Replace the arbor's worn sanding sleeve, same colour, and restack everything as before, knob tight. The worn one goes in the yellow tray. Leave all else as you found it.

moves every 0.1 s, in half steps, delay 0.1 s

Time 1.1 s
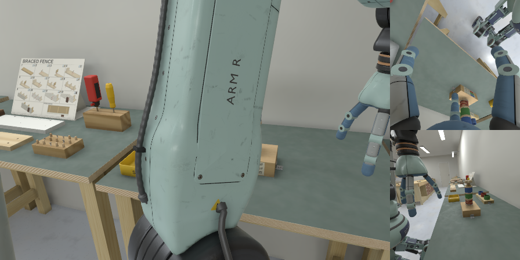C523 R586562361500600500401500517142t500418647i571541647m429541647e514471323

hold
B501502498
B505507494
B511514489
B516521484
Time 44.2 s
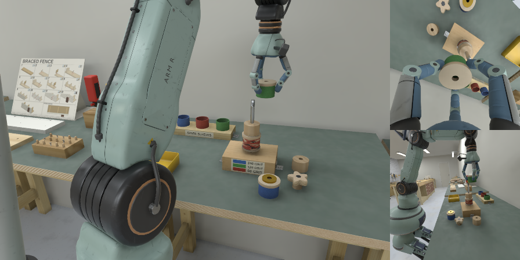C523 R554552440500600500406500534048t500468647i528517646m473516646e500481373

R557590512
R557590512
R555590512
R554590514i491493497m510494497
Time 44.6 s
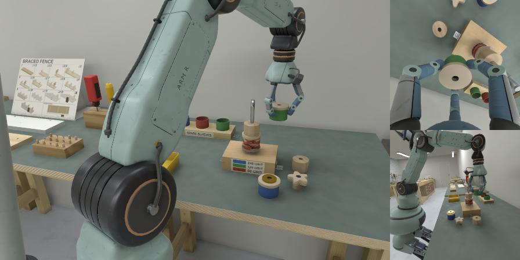C523 R566572443499600500406500534049t500468647i528517646m472516647e509489380

R554590514
R553586512
R549580511
R539570509
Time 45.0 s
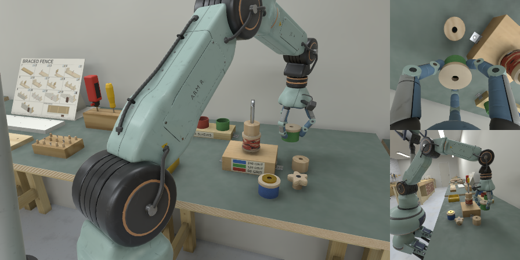C523 R578592445499600500406500534048t500468647i528516646m472516647e520501387

R525556507
R512542502
R504530501
R502518500
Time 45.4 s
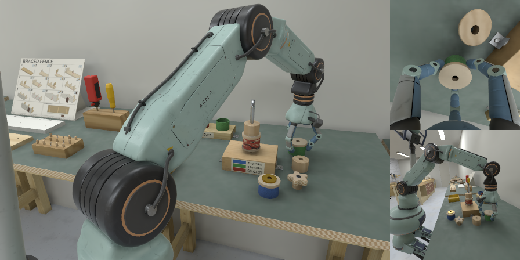C523 R584604447500600500406500534048t500468647i528516646m472516647e525510391

R500508500
hold
R500500500
hold
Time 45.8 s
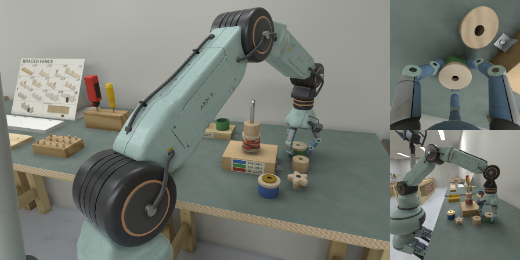C523 R584607447500600500406500534048t500468647i528516646m472516647e526511391

Rt500506499i493495498m507496498
R500502500t500502499i498498499m502499499
Rt500499500i501501500m499501500
Rt500497500i503502500m497502500
Rt500495500i504503500m496502500
Rt500489500i509505500m491505500
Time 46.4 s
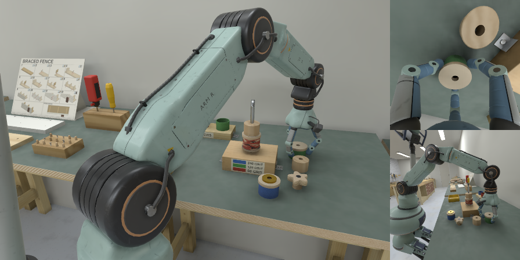C523 R584607447500600500406500534053t500466647i530518646m470517647e526511391

Rt500492500i507504500m493504500
hold
R500498500
R500488500
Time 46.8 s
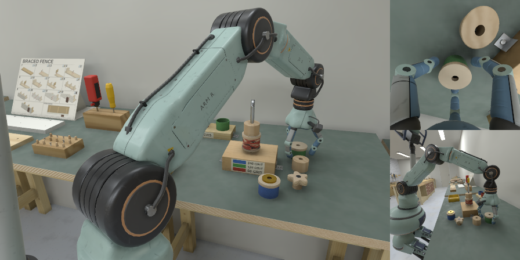C523 R584607447500600500406500534070t500457647i537522646m463521647e526511391

R498472500
R494444499
R488420498
R479408494
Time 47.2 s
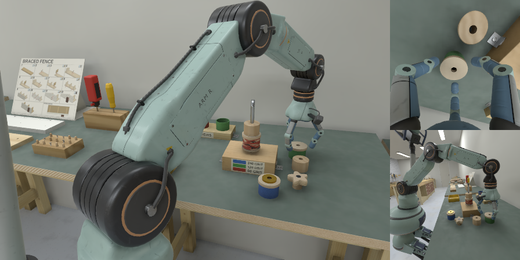C523 R583598447500600500406500534070t500457647i537522646m463521647e524508390

R469406492
R457406490
R449412489
R441418487
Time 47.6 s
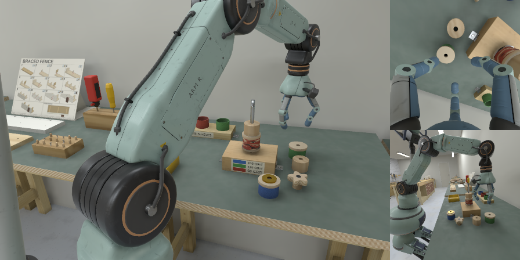C523 R575578445500600501406500534070t500457647i537522646m463521647e517497385

R435420486
R430424483
R428430483
R428444483
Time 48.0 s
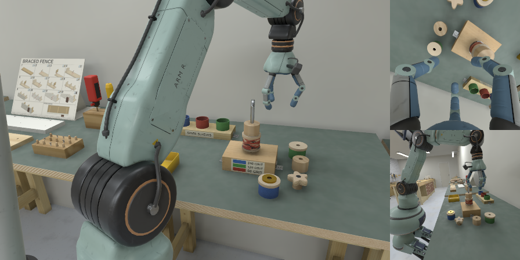C523 R561561442501600500406500534070t500457647i537522646m463521647e506486378

R428462485
R437500487
R449536489
R467564494
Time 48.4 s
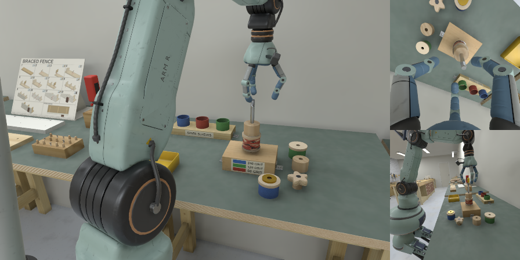C523 R546557438501600500406500534070t500457647i537522646m463521647e496478370

R482576497
R492564499
R498542500
R500518500500502500500
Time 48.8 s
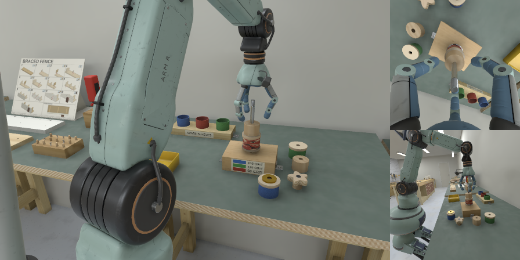C523 R542571438500600500406500534070t500457647i537522646m463521647e495478371

R500504500
hold
hold
R502514500t500506500i495497500m505497500
R504528499t500512500i490494500m511494500
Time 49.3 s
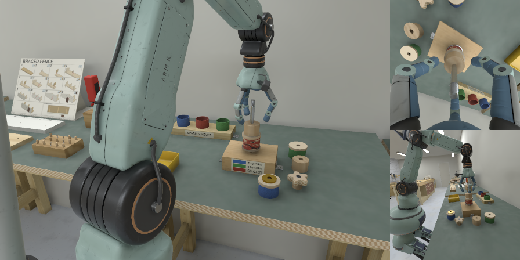C523 R542572438500600500406500535070t500457647i537522646m463521647e495479371

R502532498t500513500i490494500
R500530500t500513500i490494500m511494500
R500520500t500513500i490494500m511494500
Rt500500499i490494500m510494500
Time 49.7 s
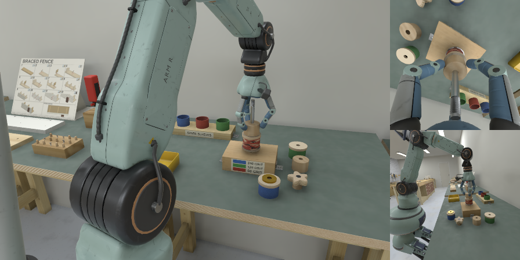C523 R543578438500600500406500535046t500470647i528516647m473515647e497480373

Rt500504498i496497498m504497498
Rt500509496i490493495m511493494
Rt500517494i484492492m516492491
Ri483491493m517491492
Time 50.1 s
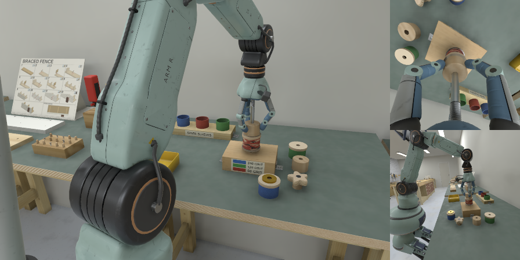C523 R543579438500600500406500535043t500470647i526515647m475514647e497480373

hold
Ri484490493
hold
hold
R500484500
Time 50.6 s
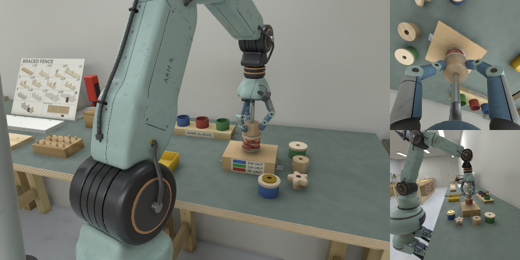C523 R543579438500600500406500535042t500472647i526516647m475514647e497480373

R500464500
R500436500
R500414500
R500400500
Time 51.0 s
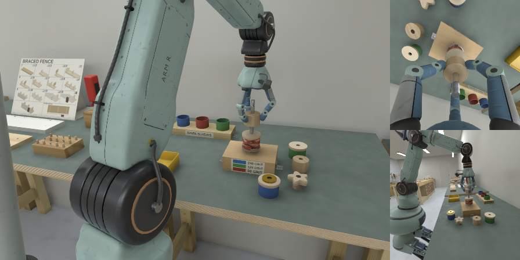C523 R543569438500600500406500535042t500472647i526516647m475514647e496479371

R500394500
R502398498
R509412496
R524446492i484489493
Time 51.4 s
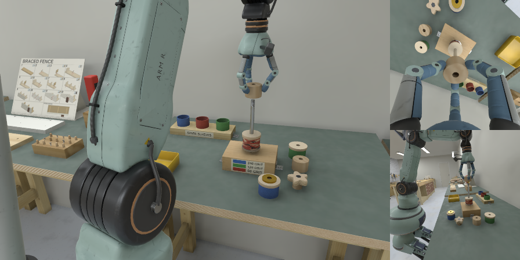C523 R543547437500600500406500535042t500472647i526516647m475514647e493476367

R539488487
R552532481
R561564476500498500500
R563580475
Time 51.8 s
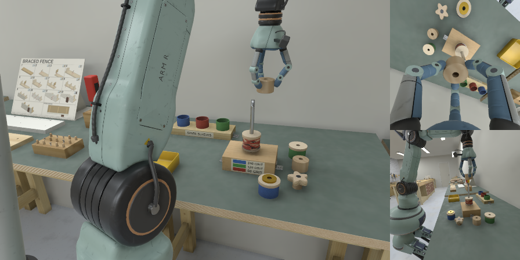C523 R553547434500600500406500534042t500472647i526515647m475514647e496477368

R564584473
R566584473
R565584475
R563584475
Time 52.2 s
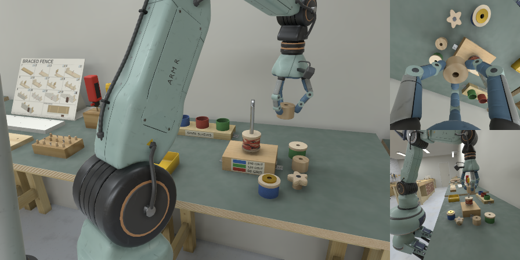C523 R567565428499600500406499534042t500472647i526515647m475514647e504481371

R563582475
R566584473
R566586473
R566584473
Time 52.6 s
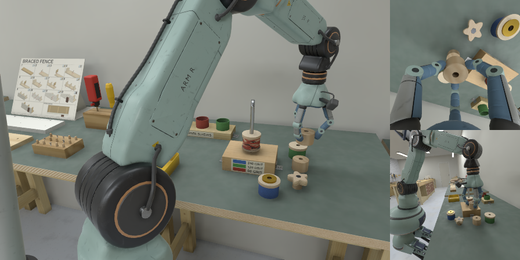C523 R581584422499600500406499534042t500472647i526515647m475514647e514488374

R561580474
R550576481
R535566488
R518548493
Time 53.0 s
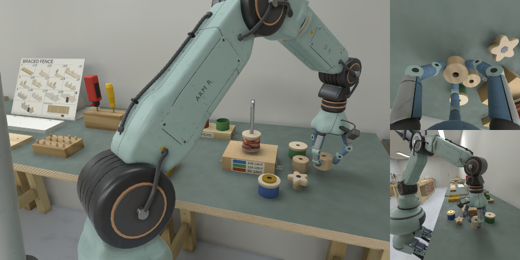C523 R593601417499600500406499534042t500472647i526515647m475514647e526498377

R505526497t500514495i484488492m515490493
R500512498
hold
hold
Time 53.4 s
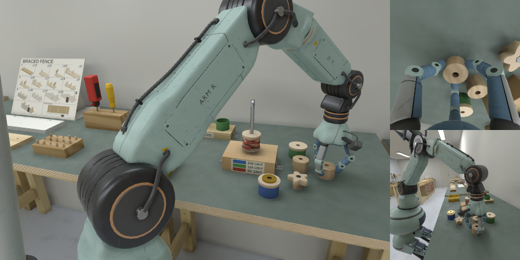C523 R595607417500600500406500534042t500471647i526515646m475514646e529502378

hold
R498500502t500507498i492494497m508495497
R500502502t500501500i499500500m501500500
R500502500t500498500i502501500m498501500
Rt500496500i503502500m496502500
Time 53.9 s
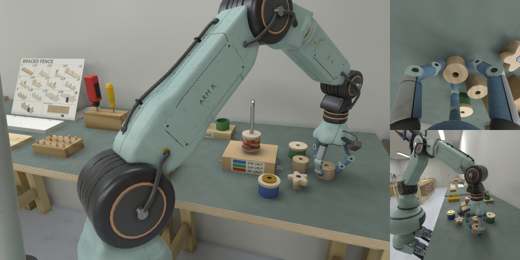C523 R594607417500600500406500534043t500471647i526515646m475514647e529502378

Rt500489500i509505500m491505500
R500498500t500479499i518510500m483510500
R498486502t500484499i513507500m486508500
R493470503
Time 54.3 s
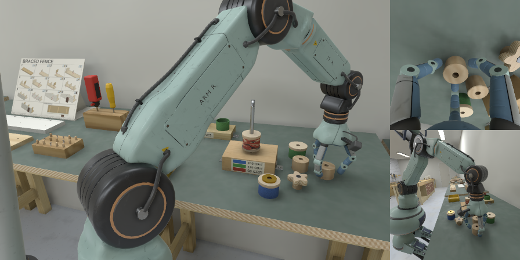C523 R594607417500600500406500534063t500460647i534520647m467519647e529502378

R474454511503500507500
R452444520505500515500
R432442528507500519500t500501500
R419446532506500521500
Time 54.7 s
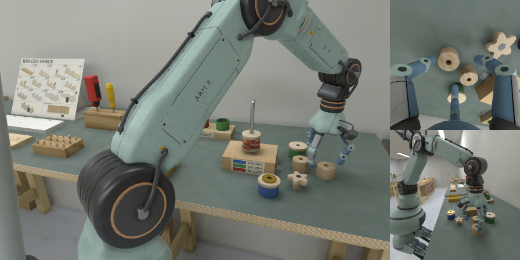C523 R589598419495600502406495534082t500450646i542525647m458524647e525497377

R415450533508500524500
R414450535508500524500
R416450536508500524500
R419452534508500524500
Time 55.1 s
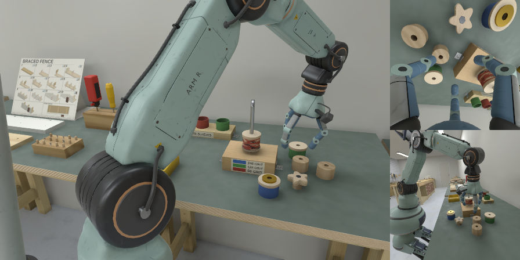C523 R570586427480598508408478533082t500451646i542525647m458524647e518491376

R430460530508500522500
R445474523507500519500
R465498514
R482514507
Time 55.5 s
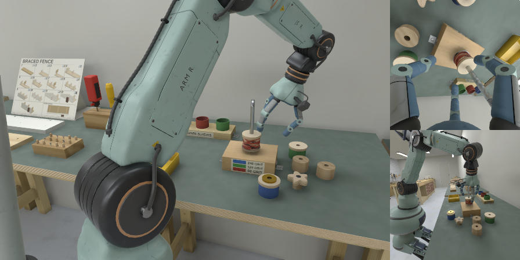C523 R555578433465593513413463532082t500451646i542525647m457524647e513488375

R493512503
R500506500
hold
hold
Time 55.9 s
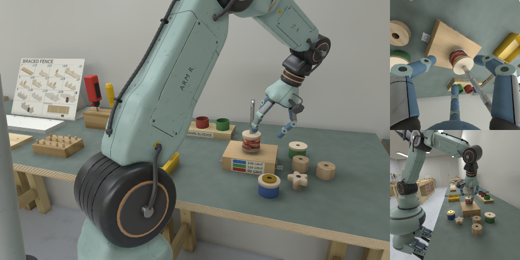C523 R552580434464592513413461532082t500451646i542525647m457524647e513488376

R493510503
R487522506
R478536508
R474544508
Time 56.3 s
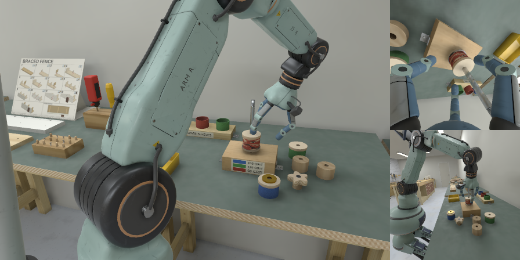C523 R551582435464592513413461531082t500451646i542525647m457524647e513488376

R479540506
R489528504
R496514501
hold
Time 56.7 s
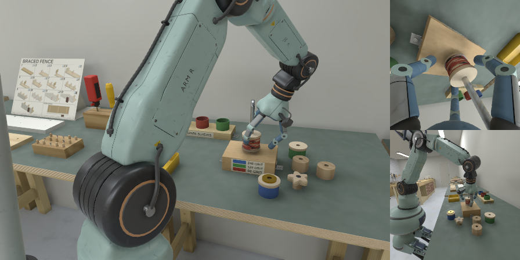C523 R547590436464592513413461531082t500451646i542525647m457524647e513490378

R500500500
hold
Rt500511500i492495500m508496500
Rt500511502i492495501m509495501
Rt500511502i492495501
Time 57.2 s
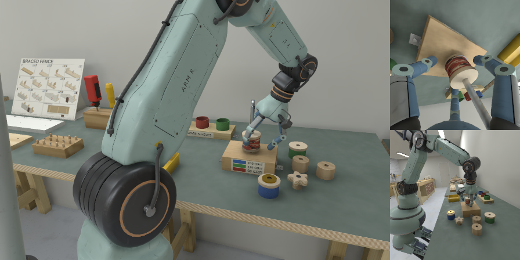C523 R547591436464592513413461531074t500456646i540523647m460523647e513490378

Rt500511501i492495500m508495500
Rt500513499i491495499m509495499
Rt500513498i491495499m509495499
Ri491496499m510496499
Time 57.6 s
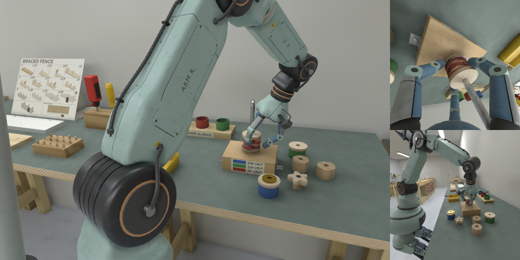C523 R547591436464592513413461531053t500471647i532518647m468518647e513490378

Ri490497499
hold
Rt500502500
Rt500503500
Rt500504500
hold
R500500500
R500494500t500499499
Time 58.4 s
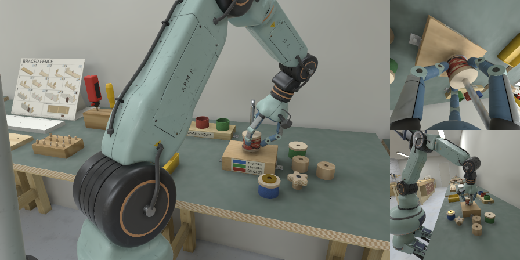C523 R547591436464592513413461531048t500478647i532518648m468517648e513490378

R500486500
R500470500t500499498
R500456500t500501498
R500448500t500502499
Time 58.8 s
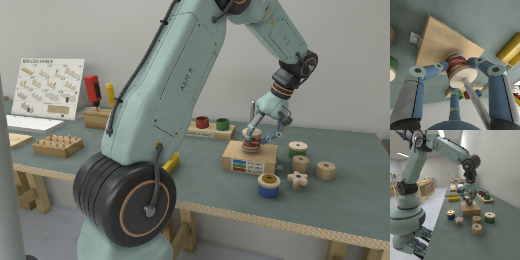C523 R547587436464592513413462532048t500476646i532517648m468517648e512488377

R500444500
R500432500
R500418500
R500412500
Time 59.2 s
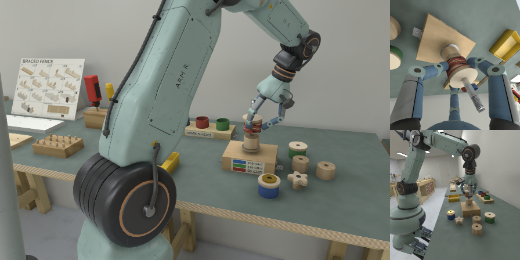C523 R547574436464592513413462532047t500477646i532517648m468516648e508485374

R500410500
R500418500
R500432500
R494452501500500502500
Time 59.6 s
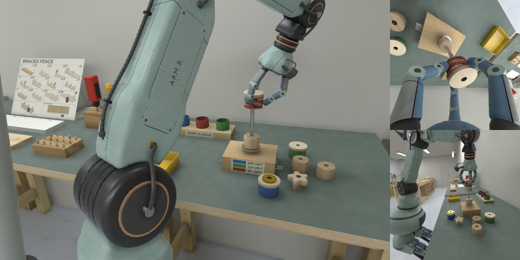C523 R547555436464592513413462532047t500477646i532517648m468516648e505482371

R484470499500502502500
R472492499500504502500
R460510499500508500500
R443522498500510500500
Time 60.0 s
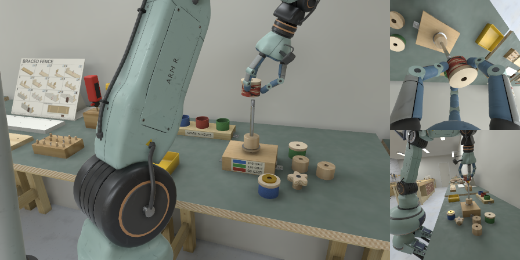C523 R543548436464592514414461533047t500477646i532517648m468516648e503480369

R429530497500512500500
R417536497500514500500
R409542496500516500500
R405542495500518500500
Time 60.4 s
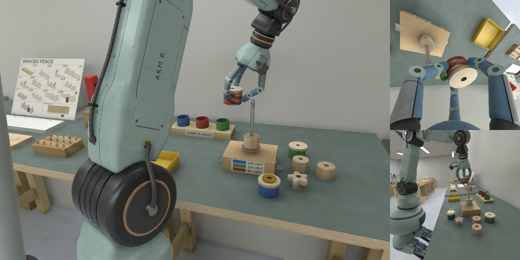C523 R529555436465592517417461541047t500477646i532517648m468516648e493475363

R403542495500518502500
R405542495500516502500
R405544497500516500500
R403544497500516500500
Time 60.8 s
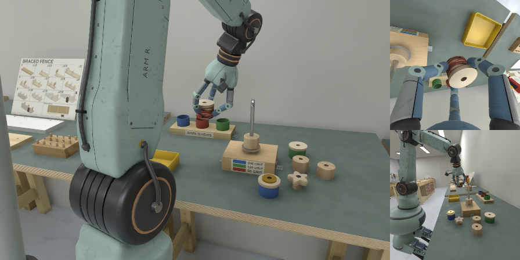C523 R508565435468592521424461551047t500477646i532517648m468516648e484471356

R405542495500516500500
R403542495502518500500
R405542497502518502500
R407542497500516502500
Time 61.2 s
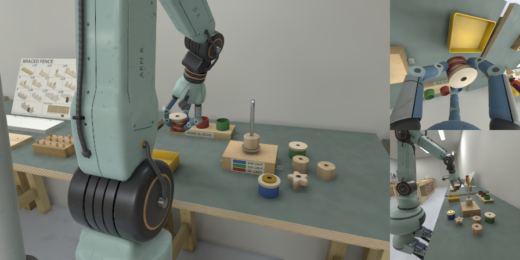C523 R487574435471592526431461561047t500477646i532517648m468516648e480469350

R411542496500514502500
R423546496500514500500
R442550498500512500500
R464550500
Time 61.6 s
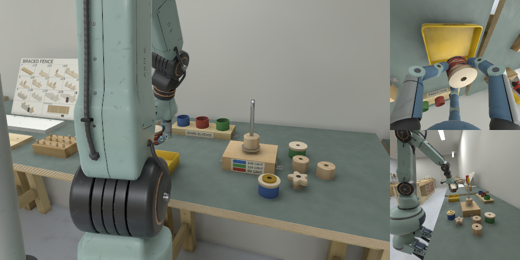C523 R468584434474592529438461569047t500477646i532517648m468516648e480469351

R480546500500502502500
R490534500
R496522499
R500510500
